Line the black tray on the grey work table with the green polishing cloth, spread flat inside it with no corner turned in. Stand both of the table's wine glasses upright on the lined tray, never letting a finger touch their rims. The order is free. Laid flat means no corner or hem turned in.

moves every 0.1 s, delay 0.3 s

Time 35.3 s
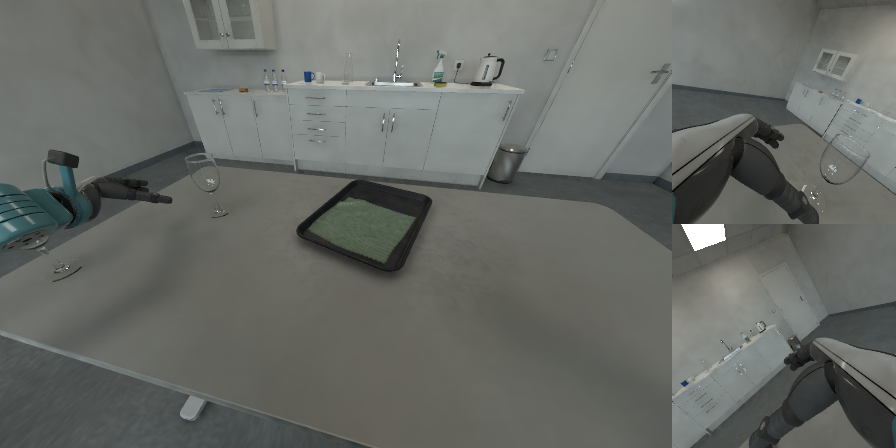C536 R595500314457526586589500545096t515488623i521606624m504606625e618555249 L402558359551545574582501443096t515512623i521395624m504396625e366546245

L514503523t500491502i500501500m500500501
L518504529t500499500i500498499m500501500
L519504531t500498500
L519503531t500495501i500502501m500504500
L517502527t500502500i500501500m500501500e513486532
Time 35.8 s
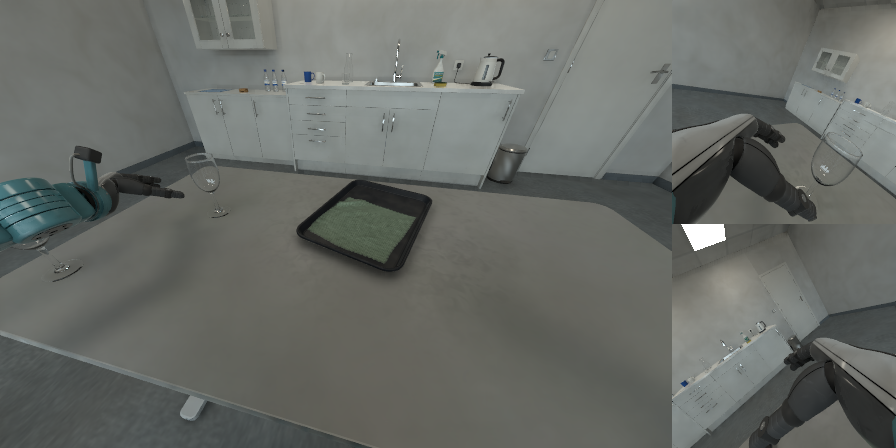C536 R595500314457527586589500545096t515488623i521606624m504606625e618555250 L407559368551545573582501443090t515503625i521400626m504397626e369542255

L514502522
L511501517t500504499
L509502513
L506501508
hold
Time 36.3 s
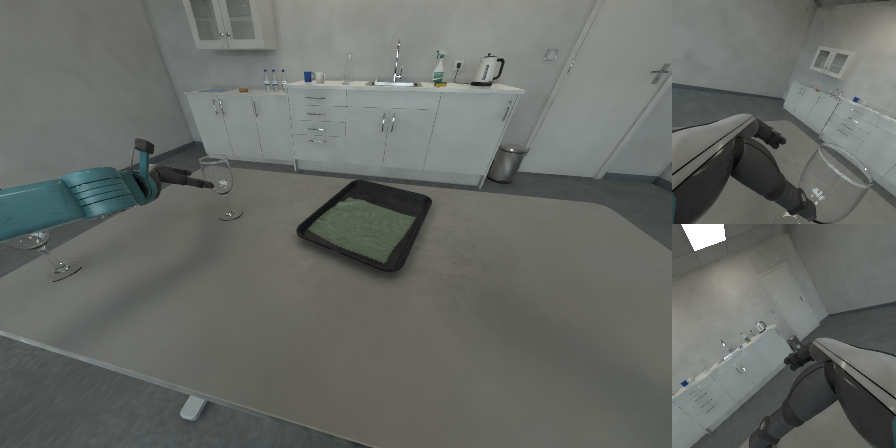C536 R595500314457526586589500545096t515488623i521606624m504606625e617555250 L416561381551545573582500443089t515506625i520404627m504400625e375536269

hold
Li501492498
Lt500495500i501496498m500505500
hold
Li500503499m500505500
